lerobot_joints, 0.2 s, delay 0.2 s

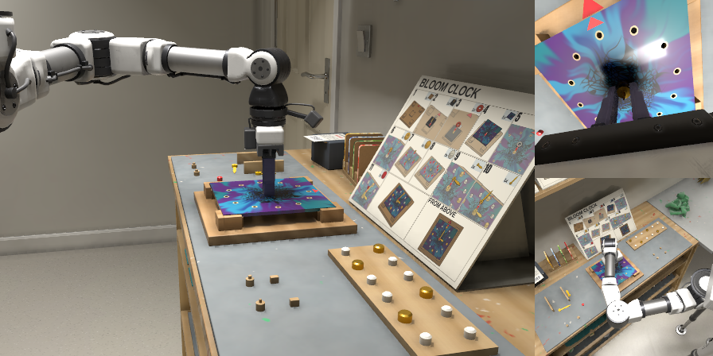R joints -43 95 91 109 86 87 153, 706 -93 889, 1 0 -100, -62 -78 -1, 19. Torso joints 615. Base. Camera 42 -823 1182, 65 71 -27, 74 -67 0
{"j1.pos": -43.3, "j2.pos": 95.3, "j3.pos": 91.2, "j4.pos": 109.2, "j5.pos": 85.7, "j6.pos": 87.1, "j7.pos": 152.7, "grip.pos": 18, "t1.pos": 614.5, "forward.pos": 0.0, "left.pos": 0.0, "turn_left.pos": 0.0}

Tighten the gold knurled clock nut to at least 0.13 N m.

{"j1.pos": -43.3, "j2.pos": 95.2, "j3.pos": 91.2, "j4.pos": 109.0, "j5.pos": 85.5, "j6.pos": 87.1, "j7.pos": 152.8, "grip.pos": 29, "t1.pos": 614.5, "forward.pos": 0.0, "left.pos": -0.1, "turn_left.pos": 0.0}
